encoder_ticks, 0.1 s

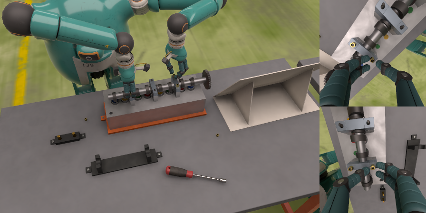R joints 135 28 -105 96 126 -63 92, 379 68 175, 0 0 -100, 98 -20 0, 13, tips 0 -15 145, 12 16 147, -12 14 147. L joints 70 83 -41 128 -79 99 -88, 352 272 174, -1 0 -100, -88 -48 1, 12, tips 0 16 146, 12 -15 147, -12 -13 146. Torso joints 470. Base. Camera 1097 -94 991, -58 23 -78, 38 92 -1
3586,2369,852,3145,3478,1330,3092,13,0,-15,145,12,16,147,-12,14,147,2842,2992,1584,3504,1153,3169,1044,12,0,16,146,12,-15,147,-12,-13,146,470,0,0,2048

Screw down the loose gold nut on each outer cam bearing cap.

3536,2377,907,3134,3428,1283,2783,13,0,-16,145,12,15,147,-12,14,146,2850,2999,1571,3508,1156,3157,1374,13,0,16,146,12,-14,147,-12,-14,146,471,0,0,2048
